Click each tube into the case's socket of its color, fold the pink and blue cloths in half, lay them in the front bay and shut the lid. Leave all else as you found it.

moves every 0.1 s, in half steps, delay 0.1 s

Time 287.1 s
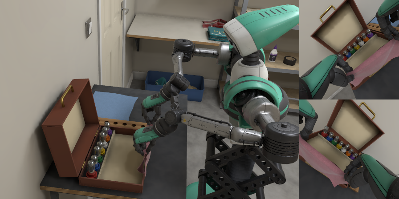C531 R511692519499600500400499506000t518535623i523550625m505543623r490543556l478541551e548644602 L505693471500600500597500475000t516464624i524452625m508452626r490457556l478458551e597629416

R469542504 L468542502
R467538505 L466538504
R465534505 L465536505
R462534504 L460534505
R457534505 L456534506
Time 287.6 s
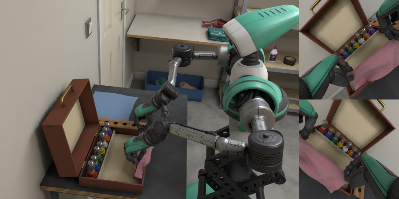C531 R502703520500600501400500506000t518535623i523550625m505543623r490543556l478541551e548649601 L496704471500600500597500475000t516464624i524452625m508452626r490457556l478458551e588637416

R456536506 L456534506
R456536506e502532489 L456534506
R457534505e505544489 L458534506
R460536505e505536487 L460536505
R465540505 L463538506
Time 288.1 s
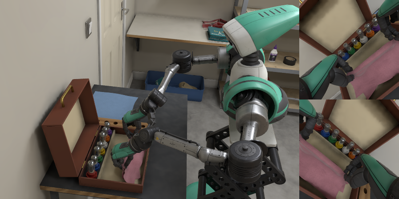C531 R490712521500600500400500506000t518535623i523550625m505543623r490543556l478541551e549656598 L484714473501600500597499475000t516464624i524452625m508452626r490457556l478458551e577650418

R469540504 L466538504
R473536504 L473536504
R485520503 L485520503
R494504502500500500500 L496506501
hold
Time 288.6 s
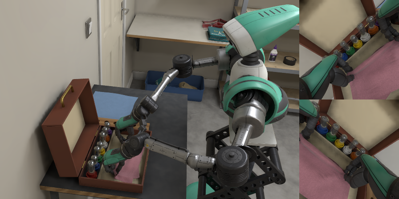C531 R483720522500600500400500506000t518535623i523549625m505543623r490543556l478541551e550661594 L477722474500600500597500475000t516464624i524452625m508452626r490457556l478458551e571658422

hold
Ri498492497m500495497 Li497508496
Rt498502500i501505501m501509502r500499502l500499501 Lt500487495i499502498m498503496r500501502l500501501
Rt497478503i502524504m502536505r500499503l501499503 Lt499501499i501486502m499490499r500501504l501501503
Rt497463502i502545501m501552502r500498508l501498507 Lt499511500i501481501m499480500r500503507l501502507
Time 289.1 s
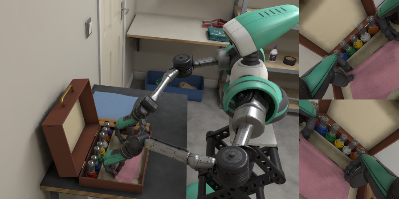C531 R483720522500600500400500506000t517536623i524551625m506548624r490543557l478541552e550661594 L477722474500600500597500475000t516463624i524450625m507451625r490458557l478459551e571658422

Rt499464501i500541500m500541500r500498507 Lt499515501i501480500m499480500r500502508l500501505
Rt500477499i498527497m499525497 Lt499512501i499490499r500501505
Rt500490499m500518498r500499503l500500502 Lm500496500r500500502l500500502
Rt500496499m500516498l500500502 Lt500501500r500500501
Ri500504499m500516498
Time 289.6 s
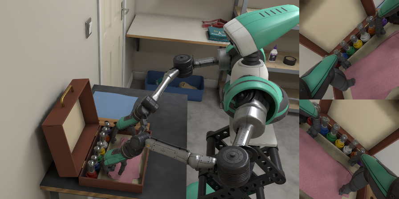C531 R484720521500600500400500506083t515495625i524596626m506590626r490540565l478539559e550661594 L478721473500600500597500475031t515476624i523430625m506430625r490460565l478460558e571658422

R493502504i500504499m500517498 Ll500500501
Ri500504499m500518497
R491500504i500504499m500519497 L498500501
R491496504m500520497 L498496501
R491480504i500504499m501521497 L497480499
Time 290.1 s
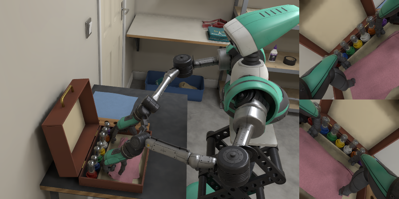C531 R485720521500600500400500506086t515495624i524598626m506594625r490540566l478539560e550661594 L478721474500600500597500475031t515476624i523430625m507431625r490460566l478460559e571658422

R493466504m501520497 L500464500
R501460502499496503500m501518497 L504456499
R514466495498488508500i500500499m500506499 L507456500
R522476490499480513500i500498500m500502499 L514462500
R528492488498474516500m500497500 L519470499
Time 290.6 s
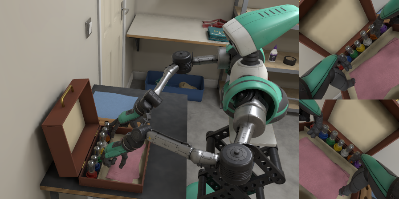C531 R486712521496600500400496501096t515494624i524601625m506612623r490540566l478539560e549657598 L479712473500600500597500475031t515476624i523430625m507431625r490460566l478460559e572655420

R533500488498470516500i500499501m500490502 L519474497
R531502489498470516500m500490502 L518478498
R528502491499476513500 L516482499
R522502493497482509500m500496501 L513486498
R511502495498490504500 L506492498
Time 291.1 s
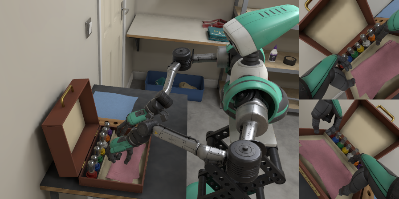C531 R493712518483598496404482477091t515494624i524600625m506601625r490540566l478539560e550657606 L484706473500600500597500475031t515476624i523430625m507431625r490460566l478460559e576650418

Rm500499500 L502496499
R500500500500500500500
hold
hold
L502506499502508503500t500503500i500497500m500497500
R498502501 L502514496506516508500t500509500i500491500m500491500
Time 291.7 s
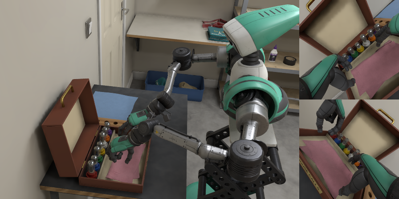C531 R494712518482598495405481474090t515494624i524600626m506599625r490540566l478539560e550657608 L484705473500600500597500475031t515476624i523430625m507431625r490460566l478460559e577649418

R498504501 L503522493506524513500t500514500i500486500m500486500
R500504500 L504526492507530514500t500517500i500484500m500483500
R500504500 L503528491508532516500t500515500i500486500m500486500
R498506501500498500500 L503528491508528516500
R498512501 L502530492506520513500
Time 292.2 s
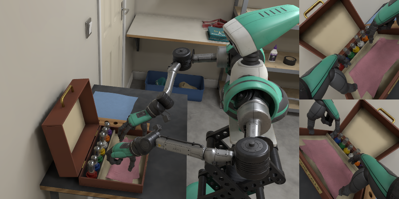C531 R493713518482598495405481474090t515494624i524600626m506599625r490540566l478539560e550658608 L485711471490599507588512454067t515494624i523412625m507412625r490460566l478460559e581645417

R500516500 L501530494503514508500t500501500
R500518500 L501532497
R500520500 L500526500
R500518500 L502520499
R500514500 L501516502
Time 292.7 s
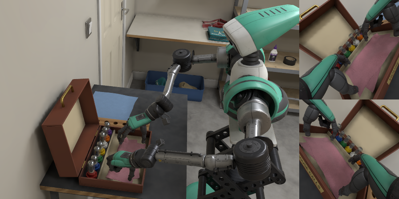C531 R493718518482598495405481474090t515494624i524600626m506599625r490540566l478539560e550660607 L485719470485598511581519445075t515498624i523408625m507409625r490460566l478460559e581646417

R502512499e502514499 L501514502
R502512499 L501512502
hold
hold
hold
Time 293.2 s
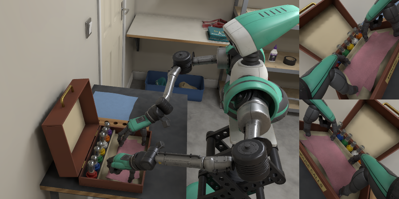C531 R493720518482598495405481474090t515495624i524600626m506599625r490540566l478539560e551662607 L485721470485598511581518445074t514498624i523408625m507409625r490460566l478460559e581647417

R493504504 L506506501501500502500
R487504509 L511506505
R483504511 L514506507
R482502512 L514506507t503502500
R482502512 L514506507t503503500
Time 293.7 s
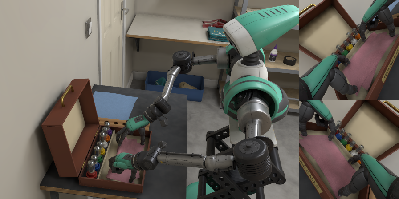C531 R491720519482598495405482474092t516493624i524600626m506599625r490540566l478539560e551662607 L487721471484598511581519445073t513496624i523408625m507409625r490460566l478460559e581646417

R483502511t499502501 L514504507t504503500
R483502511 L516504506
R483502511t498503501 L514504507t504503500
Lt503503500
L504504502t503503500
